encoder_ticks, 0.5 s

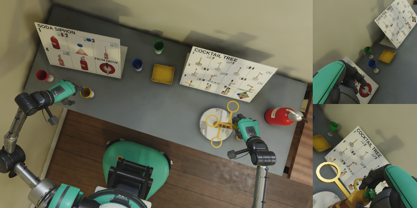R joints 127 71 -111 86 106 -66 -9, 538 -381 363, -1 0 -100, 92 39 -1, 24, tips 15 29 123, 24 68 125, 6 68 125, -10 40 64, -21 39 57. L joints 68 70 -31 102 97 -88 9, 459 300 401, -9 -19 -98, -90 43 0, 25, tips 15 -20 124, 15 -74 125, 7 -44 74, -10 -40 66, -21 -39 59. Torso joints 321. Base. Camera 469 -32 1414, 6 1 -100, 29 -96 1
3498,2851,784,3030,3248,1297,1949,24,15,29,123,24,68,125,6,68,125,-10,40,64,-21,39,57,2821,2847,1691,3213,3150,1047,2147,25,15,-20,124,15,-74,125,7,-44,74,-10,-40,66,-21,-39,59,321,0,0,2048

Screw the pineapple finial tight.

3571,2749,693,3145,2889,1090,2874,9,17,41,120,23,60,123,6,59,122,-10,40,59,-21,40,53,2822,2847,1691,3213,3149,1046,2148,25,15,-19,124,15,-73,125,7,-43,73,-10,-40,66,-21,-39,59,321,0,0,2048
